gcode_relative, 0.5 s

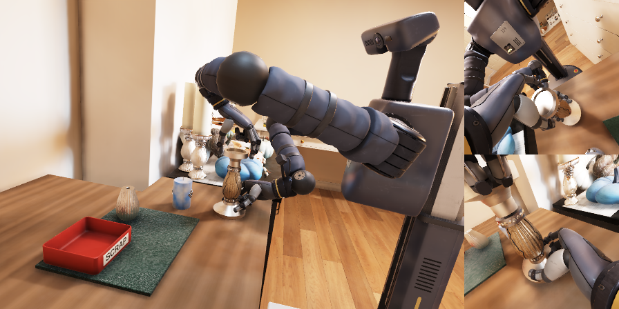R 428 124 28, 53 64 -56, 77 -63 1, 41, tips 18 9 125, 17 85 126, 6 44 66, -10 42 59, -21 40 54. L 432 129 194, 0 0 -100, 96 27 0, 77, tips 15 0 125, 24 -93 126, 7 -93 125, -10 -41 64, -21 -39 59. Camera 154 874 397, 35 -90 -26, -91 -39 11

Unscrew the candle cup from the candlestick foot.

T1 G91 G1 X0.0 Y0.0 Z0.0 A0.0 B0.0 C0.0 S25.8
T2 G91 G1 X1.4 Y-0.4 Z0.1 A-0.1 B0.1 C-50.0 S71.5
T2 M100 (thumb) -0.3 -2.6 0.0
T2 M100 (index) 0.1 3.3 0.0
T2 M100 (middle) 0.0 4.2 0.0
T2 M100 (ring) 0.1 1.1 2.3
